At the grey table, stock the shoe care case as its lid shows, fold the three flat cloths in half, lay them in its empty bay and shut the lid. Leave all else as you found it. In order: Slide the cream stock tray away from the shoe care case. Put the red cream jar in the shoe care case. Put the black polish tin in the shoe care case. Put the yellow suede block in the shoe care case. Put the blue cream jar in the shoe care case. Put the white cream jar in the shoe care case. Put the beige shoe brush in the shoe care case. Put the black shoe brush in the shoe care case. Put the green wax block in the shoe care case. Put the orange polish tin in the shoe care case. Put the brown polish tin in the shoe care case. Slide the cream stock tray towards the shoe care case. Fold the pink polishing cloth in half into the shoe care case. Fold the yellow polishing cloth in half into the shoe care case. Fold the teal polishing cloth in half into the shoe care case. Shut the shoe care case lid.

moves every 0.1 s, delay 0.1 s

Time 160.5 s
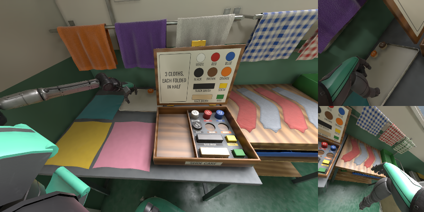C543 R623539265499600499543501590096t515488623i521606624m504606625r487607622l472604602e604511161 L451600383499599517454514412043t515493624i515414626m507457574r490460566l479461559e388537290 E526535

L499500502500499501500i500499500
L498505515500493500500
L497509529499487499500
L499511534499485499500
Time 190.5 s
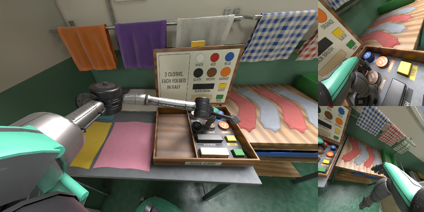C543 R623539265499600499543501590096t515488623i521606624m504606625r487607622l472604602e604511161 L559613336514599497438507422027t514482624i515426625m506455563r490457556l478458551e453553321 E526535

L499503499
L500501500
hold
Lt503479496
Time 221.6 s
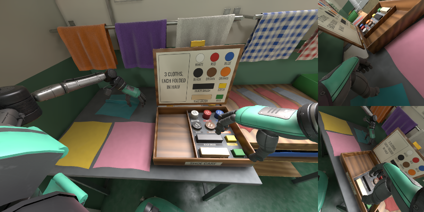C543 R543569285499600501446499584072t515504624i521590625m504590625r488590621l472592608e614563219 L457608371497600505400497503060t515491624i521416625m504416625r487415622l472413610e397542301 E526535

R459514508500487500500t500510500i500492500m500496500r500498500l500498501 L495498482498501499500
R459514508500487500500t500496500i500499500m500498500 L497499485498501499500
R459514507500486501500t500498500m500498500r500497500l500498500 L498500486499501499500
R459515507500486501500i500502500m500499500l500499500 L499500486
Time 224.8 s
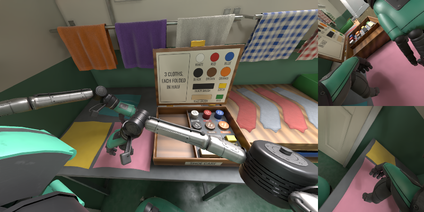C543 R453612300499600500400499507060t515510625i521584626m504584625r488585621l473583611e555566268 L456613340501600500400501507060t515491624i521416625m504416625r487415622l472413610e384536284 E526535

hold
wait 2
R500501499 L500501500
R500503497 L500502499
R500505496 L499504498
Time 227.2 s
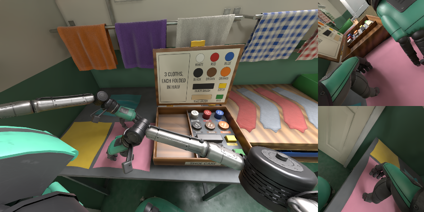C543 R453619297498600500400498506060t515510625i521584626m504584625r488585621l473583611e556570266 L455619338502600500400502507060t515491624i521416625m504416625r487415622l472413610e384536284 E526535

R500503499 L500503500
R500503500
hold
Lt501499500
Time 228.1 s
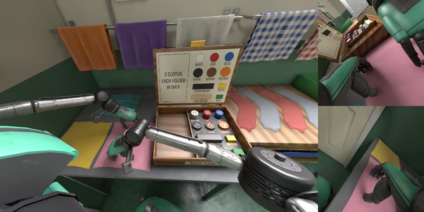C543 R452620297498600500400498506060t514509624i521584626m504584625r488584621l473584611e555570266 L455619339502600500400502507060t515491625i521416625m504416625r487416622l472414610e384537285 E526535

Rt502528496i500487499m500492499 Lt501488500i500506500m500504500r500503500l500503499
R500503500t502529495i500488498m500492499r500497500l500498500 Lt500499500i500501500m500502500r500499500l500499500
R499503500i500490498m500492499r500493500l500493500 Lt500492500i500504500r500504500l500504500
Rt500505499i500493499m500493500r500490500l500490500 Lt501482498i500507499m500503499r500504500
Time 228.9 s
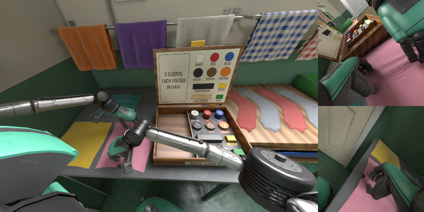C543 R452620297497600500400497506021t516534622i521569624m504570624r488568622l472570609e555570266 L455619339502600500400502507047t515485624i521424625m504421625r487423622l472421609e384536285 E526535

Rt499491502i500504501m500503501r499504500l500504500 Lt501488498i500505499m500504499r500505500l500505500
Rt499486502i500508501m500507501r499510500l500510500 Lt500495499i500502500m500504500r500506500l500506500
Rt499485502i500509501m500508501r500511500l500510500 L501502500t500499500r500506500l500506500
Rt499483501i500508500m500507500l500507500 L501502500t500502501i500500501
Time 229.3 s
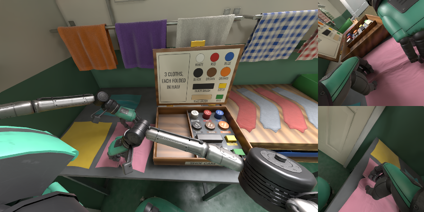C543 R452620297497600500400497506026t516531623i521570625m504572625r487571622l472573609e555570266 L455619339502600500400502507028t515473623i521432624m504428624r487430622l472428609e384537285 E526535

Rt499482501i501506500m500505500 Ll500503500
Rt499482501i501505500m500504500 Lt500502501r500502500
Rt500483501m500501500 Lm500501500l500502500
Rt500498501i500499500r500495500l500496500 Lt500502501r500501500l501500500
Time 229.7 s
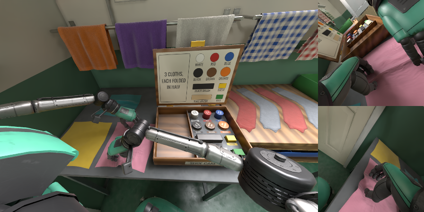C543 R452620297497600500400497506043t515521623i521579625m504579625r488578622l472580609e555570266 L455619339502600500400502507028t515474623i521433625m504430625r487435622l472433609e384537285 E526535

Rt501510499i499493499m500496499 Lt500504501i500496500m500498500r500495500l500495500
Rt502520497i499488499m500494499 Lt500507501i500493500m500495500r500490500l500490500
Rt502525494i499487498m500493499 Li500493500r500490500l500490500
Rt501522495r500499500l500498500 Lt500507500r500493500
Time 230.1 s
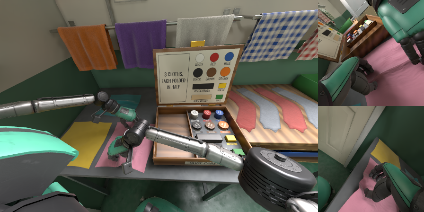C543 R453620297498600500400498506037t516523623i521574625m504576624r488573622l472576609e555570266 L455619339502600500400502507031t515475624i521430625m504428625r487431622l472429609e384537285 E526535

Rt500509498m500496500r500496500l500495500 Lt499507500
Rt499497502i500498500r500494500l500494500 Lt499508501
Rt499492503m500498501r500494500l501494500 Lt499510501
Rt499492503i501501501m500499501 Lt499511502
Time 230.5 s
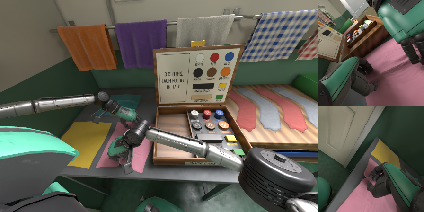C543 R452620297497600500400497506012t516542620i520567624m504570624r488570622l472572609e555570266 L456619338502600500400502507036t515476623i521425625m504425625r487424622l473423609e384537285 E526535

R501503501500500499500t500493502 Lt499511501
Rt500495502i500502501r500499500l500499500 Lt499512501
R501504500t500495502i500502501 Lt499512501
Rt500494502 Lt500501501i500501500r500505500l500504500
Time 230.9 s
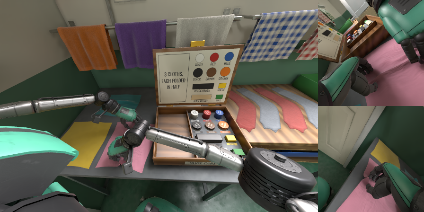C543 R452620297497600500400497506018t516535622i521567624m504570625r488566622l473568609e555570266 L456619339502600500400502507039t515479624i521425625m504425625r487424622l473423609e384537285 E526535

Rt500491502i500504501m500501501r500503500l500503500 Lt501489498i500506499m500503499r500506500l500505500
Rt500487502i500505501m500502501r500506500l500506500 Lt502479495i500511498m500505499
Rt500486502i500506501r500507500l500507500 Lt502476494i500512498m500507499l500503500
R502503501t500484502i501507501m500504501 Lt500507502i500497501m500499501r500497500l500497500
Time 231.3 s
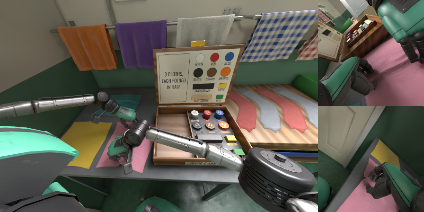C543 R452620297497600500400497506020t515533623i521567625m504570625r488570622l472572609e555570266 L455619339502600500400502507022t516467621i521432624m504429624r487430622l472428609e384537285 E526535

Rt500483502i501507501 Li500493501l500497500
R500500500500500500500t499484501i501506500m500504500 L500500500t498519504i500491502m500495502
Rt499485501i500505500m500503500 Lt499513502i500492501
Rt500488501i500502500m500501500 Lt499512501i500499500m500499500
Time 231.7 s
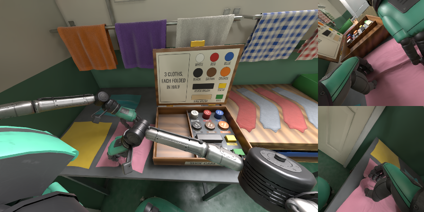C543 R452620297497600500400497506039t515520624i521574625m504573625r488573622l472575609e555570266 L456619338502600500400502507030t515472623i521426625m504427625r487427622l472425609e384537285 E526535

Ri500498500m500499500 Lt499511501i500501500
Rt500494501i500497500 Lt499511501
Rt500496501 Lt500510501
Rt500498501 Lt500510502i500501500
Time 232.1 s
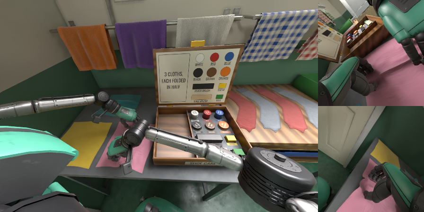C543 R452620297497600500400497506042t515516625i521573625m504573625r488573622l472575609e555570266 L456619338502600500400502507036t515478624i521427626m504427625r487427622l472425609e384537285 E526535

Rt500504500i500497500m500497500r500497500l500497500 Lt500504501m500501500r500504500l500503500
Rt500506500 Lt501493499i500505499m500502499r500505500l500505500
Rt500504499i499500500m499500500r500497500 L498503501t501483496i500510498m500505499r500505500l500505500
Rt501509498i500497499m500499499r500495500l500495500 Lt502475493i500514497m500507498r500503500
Rt501519496i500492498m500496499r500495500l500495500 Lm500506499r500502500l500502500
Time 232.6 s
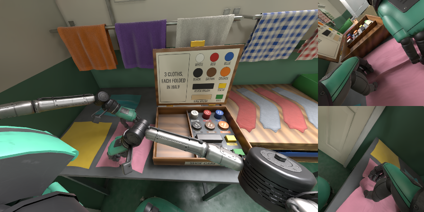C543 R452620297498600500400498506038t515518625i521571625m504571625r488570622l472572609e555570266 L456619339502600500400502507030t515476623i521432625m504429624r487431622l472429609e384537285 E526535

R499502500t502528493i500487497m501493498 Lt501488497i500507499m500506500r500504500l500504500
R499502500t502524493m500493498 L499501500t500501501i500501500r500505500l500505500
Rt501512497i499493499m500495499r500497500l500497500 L499502500t499507504i500499501m500503501r500505500l500505500
R500501500t500499501i500498500r500496500l500496500 Lt499508504m500503500r500504500l500504500
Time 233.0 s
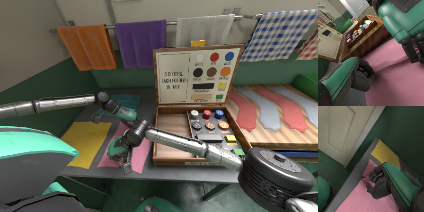C543 R452620297498600500400498506007t516541619i521560623m504565623r488566622l472568609e555570266 L456619338503600500400503507003t517455619i521441623m504434624r487435622l472433609e384537285 E526535

R500502500t499494503i500500501m500499501r500495500l500495500 Lt499508503i500498501m500502500r500503500l500503500
R500504501t499493503r500496500l500496500 Lt500506502i500498501r500503500l500503500
Rt499493503i500502502r500497500
Rt499494502m500500501r500498500l500498500 Lt500505502i500498501m500502501
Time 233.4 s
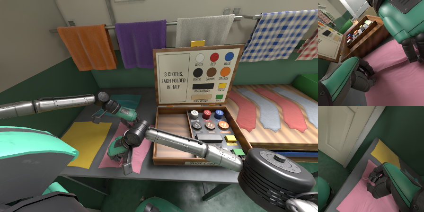C543 R452621297497600500400497506007t516539621i521559623m504562623r488561622l472562609e555571266 L456619338503600500400503507010t516462622i521440624m504434624r487440622l472438609e384537285 E526535

Rt499493502r500498500 Lt499506502
Ri500504501m500501501r500499500 Li500498501l501499500
R501503500t500492502i500506501m500503501r500503500l500503500 Lt499507501i500497500m500500501r500496500l500496500
Rt500491502i500508501m500505501r500508500l500507500 Lt499509501i500495500m500498500r500493500l500493500
Rt500490502i501508501m500505501r500509500l500509500 Lt499509501r500492500l500493500
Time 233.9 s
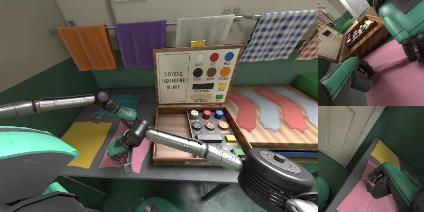C543 R452620297497600500400497506010t515536622i520560624m504563624r488560622l472562609e555571266 L456619339503600500400503507014t515465623i521437625m504435625r487439622l472437609e384537285 E526535

Rt500489502i501508501m500505501 Lt500509502i500497501m500498500
Rt499488503i501507502m500504501 Lt500510502i500498501m500498501
Rt500496502i500503501m500501501r500497500l501497500 Lt500506502r500502500l500502500
Rt501506499i500497500m500498500r500494500l501494500 L498503500t500496500i500502500m500502500r500505500l500505500
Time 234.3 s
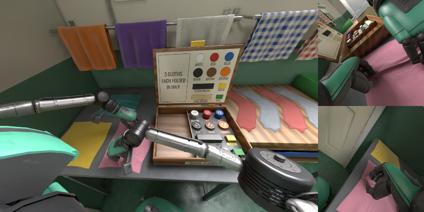C543 R452620297497600500400497506019t515533623i521566625m504566625r488568622l472570609e555571266 L456619339503600500400503507018t515467623i521435625m504434625r487433622l472431609e384537285 E526535

Rt502516496i499492498m500495499 Lt501486496i500507498m500504499
R501504501t502520493i499489497m500493498l500497500 Lt502480493i500511497m500507498r500504500
R501503501t502518493i499489497m500493498r500498500l500498500 L499502500t502480492i499512496r500503500l500502500
Rt501510496i500489497m500495499r500498500l500498500 L498502500t501489495m500507498l500502500
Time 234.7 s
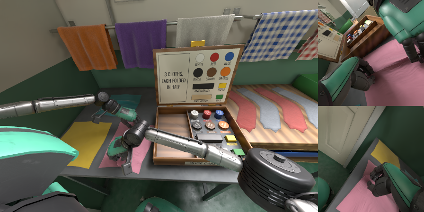C543 R452620297497600500400497506000t517547619i520563624m504562624r488562622l473564609e555571266 L456619338503600500400503507001t516454619i521441624m504436624r487438622l472436609e384537285 E526535

R502503501m500496499r500498500l500498500 Li499507498r500502500l500502500
Rt501509496i500489497r500498500l500498500 L499502501t502491496l500502500
Rt501510496i500488497m500496499r500497500l500498500 Li500509498m500502500r500502500l500502500
R502504501l500498500 Lt502490496
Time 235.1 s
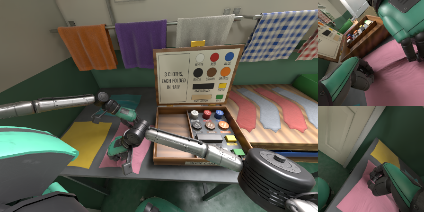C543 R452620297497600500400497506000t517547620i521562625m504560624r488559622l473561609e555571266 L456620338503600500400503507000t516453619i520440624m504442623r487440622l472438609e384537285 E526535

Rm500495498l500498500 Li500510497m500502500r500502500l500502500
Rt501511495i499487496r500498500l500498500 Lt502489496m500503500
Rm500494498 Lt501488495r500502500l500502500
R502504500 Li499511497
Rt501512495 Lt501488495m501503499r500502500
Ri500486496m501495498l500499500 Ll501501500
Lt502487494i500512496
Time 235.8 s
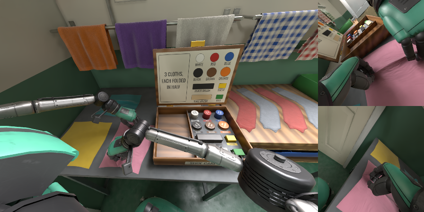C543 R452620297496600500400496506000t517547620i521562625m503559624r488556622l473558609e555571266 L456619338503600500400503507000t516453620i521440625m504444624r487444622l472442609e384537285 E526535

R502504501t501513494m501494498r500499500 Lt502486494m500503499r500501500l500502500
Ri499486495l500499500
R502504500 Li499513496
Rr500499500 Lm500504499r500501500
Ri499485495 L500503500m500504498
Lt501485493i499514495r500501500l500501500
R502503501 L500502500m500504498r500501500
R502500501t501514494 L500499500
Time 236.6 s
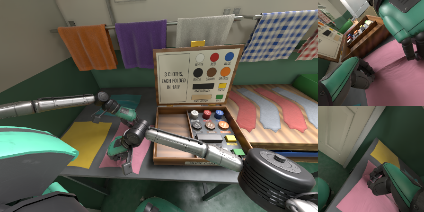C543 R452620297496600500400496506000t517547621i521562625m504558625r488555622l472557609e555571266 L456619339503600500400503507000t516453621i521441625m504445624r487446622l472444609e384537285 E526535

R502496501 L500495500
R502490500m500494498l500499500 L500490500
R501486499m500493497r500499500 L500486500
R500485499t501515493 L500485500
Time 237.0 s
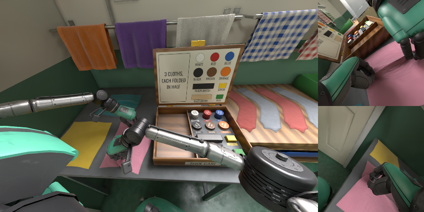C543 R452617297497600500400497506000t517547621i520561626m504558625r488555622l472556609e556570266 L456616338502600500400502507000t516453621i521440625m504445624r487446622l472445609e384536284 E526535

R500486499i500485495l500499500 L500485500
R500486500 L500486500
R500485500 L500486500
R500485499r500499500 L500486500
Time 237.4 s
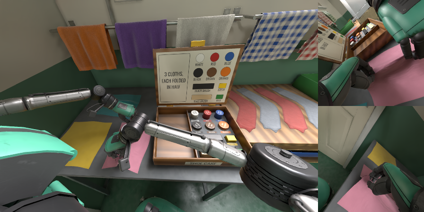C543 R452611297497600500400497506000t517546621i521561626m504558625r488554622l472555609e556568267 L456610338502600500400502507000t516453621i521440625m504445624r487446622l472445609e383535282 E526535

R500486499i499485494 L500486500
R500486500 L500486500
R500486500 L500485500
R500486499e502488505 L500486500
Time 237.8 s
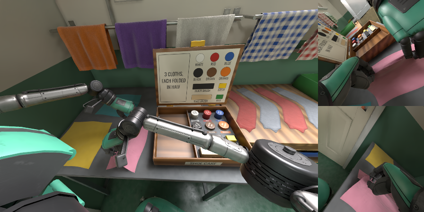C543 R452605297497600500400497506000t517546621i521561626m504558625r488554622l472555609e556565268 L456604338502600500400502507000t516453621i521440625m504445624r487446622l472445609e382533281 E526535

R500486499e503484506 L501486500
R501486500e503485506 L501486501
R501486500e502486505 L500485501
R500486499e502486504 L500486500
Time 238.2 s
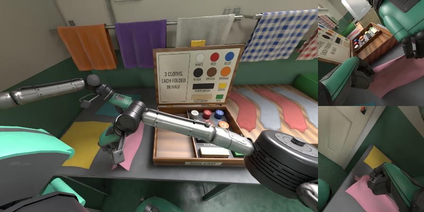C543 R453599297497600500400497506000t517546621i521561626m504558625r488554622l472555609e557559270 L456598338502600500400502507000t516453621i521440625m504445624r487446622l472445609e382532280 E526535

R500485499e502485504 L500485500
R500486499e502486504 L500486499
R500486500e502486503 L500486500
R500486499e501485503 L500486500
